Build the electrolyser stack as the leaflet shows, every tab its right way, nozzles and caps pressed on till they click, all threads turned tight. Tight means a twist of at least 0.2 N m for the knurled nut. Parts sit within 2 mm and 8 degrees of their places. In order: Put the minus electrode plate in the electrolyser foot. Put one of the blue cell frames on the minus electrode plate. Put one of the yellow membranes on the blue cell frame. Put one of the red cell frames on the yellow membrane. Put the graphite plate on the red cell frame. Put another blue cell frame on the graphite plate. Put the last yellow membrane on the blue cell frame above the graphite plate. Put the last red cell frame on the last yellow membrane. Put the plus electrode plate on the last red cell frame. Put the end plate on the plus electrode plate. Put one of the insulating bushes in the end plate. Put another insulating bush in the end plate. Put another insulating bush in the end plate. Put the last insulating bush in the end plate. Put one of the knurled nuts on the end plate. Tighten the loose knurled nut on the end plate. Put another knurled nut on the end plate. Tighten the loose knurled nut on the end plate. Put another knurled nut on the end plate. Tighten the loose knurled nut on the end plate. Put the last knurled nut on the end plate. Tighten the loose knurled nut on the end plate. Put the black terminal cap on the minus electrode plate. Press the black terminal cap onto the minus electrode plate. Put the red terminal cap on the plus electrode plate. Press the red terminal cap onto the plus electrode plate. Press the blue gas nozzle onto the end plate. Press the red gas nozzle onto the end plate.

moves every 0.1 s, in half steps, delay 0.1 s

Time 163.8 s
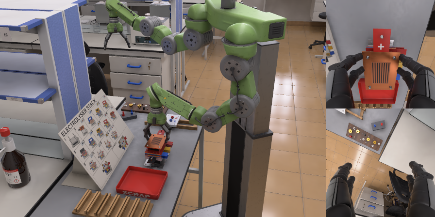C528 R422665765500600500402500481126t518426647i518574647m482573647r482426647e479622717 L484739619500600499596500472079t518548647i518453647m482453647r482548646e550693582

L503500499
L501500498
hold
L503500497
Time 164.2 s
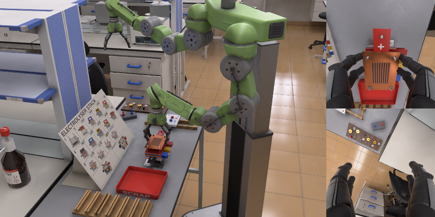C528 R422665765500600500402500481126t518426647i518574647m482573647r482426647e479622717 L484740619500600499596500472079t518548647i518453647m482453647r482548646e550694582

hold
hold
L503498499
hold
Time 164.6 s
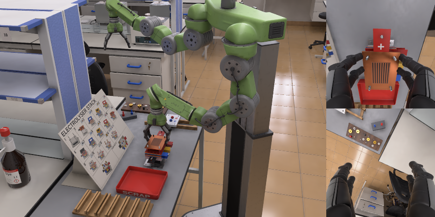C528 R422665765500600500402500481126t518426647i518574647m482573647r482426647e479622717 L484740619500600499596500472079t518548647i518453647m482453647r482548646e550694582

hold
hold
L503504499
L503512499
L502514496503500499500
